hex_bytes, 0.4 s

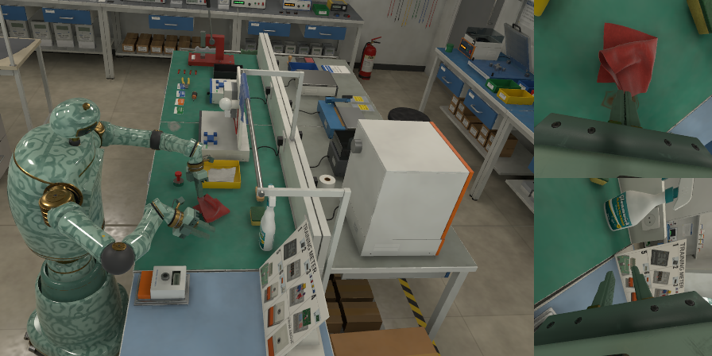R -105 1138 1215, 86 50 10, 50 -87 4, 30. L -177 1210 1529, 15 97 -18, 57 -23 -79, 1. Base. Camera 2107, 6 58 81, 100 -9 0

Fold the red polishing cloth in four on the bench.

800800800800800800B9E7EA7E3818800800800FFF800800800
